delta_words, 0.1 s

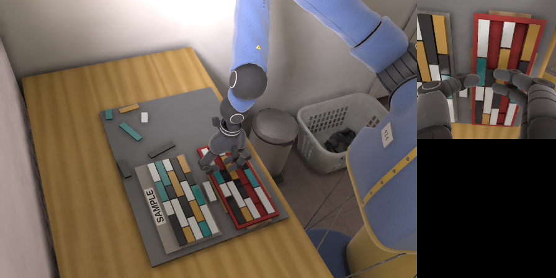R 135 982 711, 0 100 0, 91 0 41, 24, tips 0 -24 159, 15 22 160, -15 22 160. Base. Camera 1033, 7 76 64, 100 -9 0

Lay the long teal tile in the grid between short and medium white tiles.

R left 40 up 3 away 20 ccw 3 open 1t500500500i500500500m500500500 B500500500
